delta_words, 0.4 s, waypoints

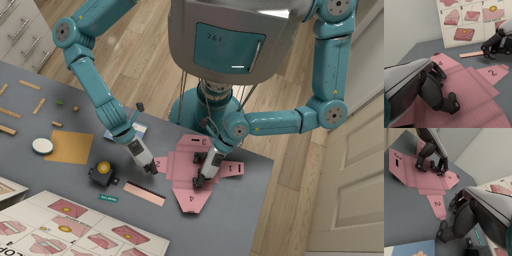R -106 893 263, 2 100 -1, 60 -2 -80, 29, tips 16 16 107, 16 77 107, 6 44 74. L 50 914 240, -50 86 3, 7 1 100, 28, tips 17 -17 106, 16 -77 107, 6 -44 74. Base. Camera 1733, 5 92 40, 100 -5 0

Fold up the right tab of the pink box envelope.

R left 3 down 8 away 1 tipaway 1 cw 33 tipleft 1 open 1t500500500i499500500m500500500 L left 1 down 10 away 2 tipaway 0 open 2t499503499i499501502m499500500 B500500500
